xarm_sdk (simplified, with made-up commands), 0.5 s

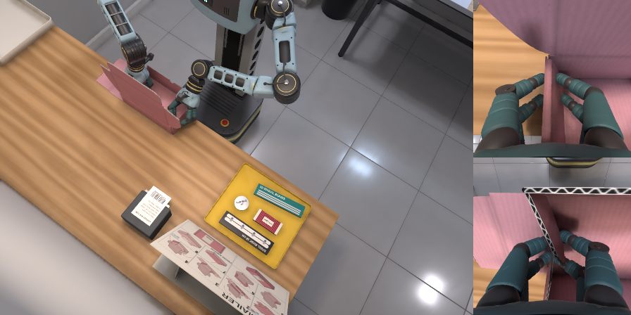R 477 -102 19, 4 -7 -100, -3 100 -7, 0, tips 17 4 127, 19 17 130, -19 7 127, -19 -7 128. L 518 123 44, 73 1 -68, 1 -100 0, 10, tips 19 11 129, 19 -15 129, -19 -18 128, -19 21 129. Base. Camera 972 566 1215, -37 -14 -92, -57 82 10
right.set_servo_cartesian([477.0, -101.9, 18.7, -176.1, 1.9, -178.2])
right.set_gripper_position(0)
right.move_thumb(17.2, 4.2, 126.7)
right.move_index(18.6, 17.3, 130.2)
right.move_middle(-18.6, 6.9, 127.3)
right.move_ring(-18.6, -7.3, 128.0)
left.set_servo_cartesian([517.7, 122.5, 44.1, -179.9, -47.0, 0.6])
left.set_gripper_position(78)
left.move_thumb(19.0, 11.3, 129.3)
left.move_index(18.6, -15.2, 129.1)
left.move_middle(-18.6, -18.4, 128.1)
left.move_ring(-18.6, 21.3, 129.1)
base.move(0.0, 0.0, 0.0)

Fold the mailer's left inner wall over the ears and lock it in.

right.set_servo_cartesian([478.2, -101.5, 6.2, -174.9, 2.9, -178.5])
right.move_thumb(17.7, 23.2, 112.1)
right.move_index(18.6, 9.8, 131.4)
right.move_middle(-18.6, -5.4, 121.2)
right.move_ring(-18.6, 6.3, 121.2)
left.set_servo_cartesian([518.8, 126.6, 43.8, -179.8, -46.9, 0.7])
left.set_gripper_position(0)
left.move_thumb(18.4, -14.7, 113.2)
left.move_index(18.6, 23.5, 102.8)
left.move_middle(-18.6, 13.8, 111.1)
left.move_ring(-18.6, -5.1, 118.5)
base.move(0.0, 0.1, 0.0)
